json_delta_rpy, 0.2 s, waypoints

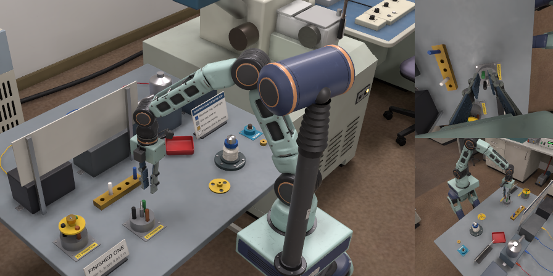R 441 223 142, 0 0 -100, -97 -23 0, 24. Base. Camera -646 999 1317, 58 -55 -59, -67 -74 3

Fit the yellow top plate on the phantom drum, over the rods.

{"arm": {"position": {"x": -7.2, "y": -48.6, "z": 7.2}, "rotation": {"roll": 0.2, "pitch": 0.4, "yaw": 2.0}, "grip": 0.29}, "base": {"forward": -0.1, "left": -0.1, "turn_left": 0.0}}
